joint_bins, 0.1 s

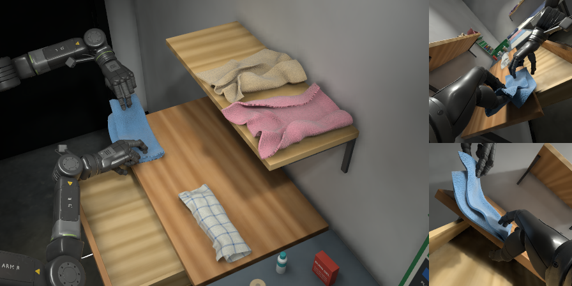R joints 51 7 -69 94 -22 -66 67, 573 98 775, 56 13 -82, 80 18 57, 71, tips 15 4 124, 24 90 126, 6 90 126, -10 40 66, -21 39 59. L joints 74 41 -49 52 -57 82 98, 613 255 864, 12 -44 -89, -9 89 -45, 3, tips 14 -33 126, 24 -52 126, 6 -50 126, -10 -43 56, -22 -42 51. Torso joints 190. Base. Camera 348 -911 1771, 32 66 -68, 89 -45 -1

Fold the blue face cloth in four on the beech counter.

128 128 128 128 128 128 128 183 128 128 128 128 128 128 128 128 128 128 128 128 128 128 128 132 129 124 137 121 124 136 0 128 128 128 128 128 128 128 128 128 128 128 128 128 128 128 128 128 128 128
